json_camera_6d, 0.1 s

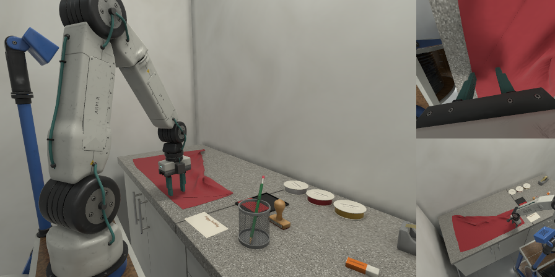R -118 194 948, 4 98 21, 77 -17 61, 44. Camera 402, -3 -98 -20
{"arm": {"position": [-0.118, 0.194, 0.948], "rotation": [-0.634, -0.137, 0.761, 0.772, -0.165, 0.614], "gripper": 0.044}}

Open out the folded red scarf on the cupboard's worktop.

{"arm": {"position": [-0.118, 0.203, 0.950], "rotation": [-0.634, -0.141, 0.761, 0.773, -0.165, 0.613], "gripper": 0.044}}
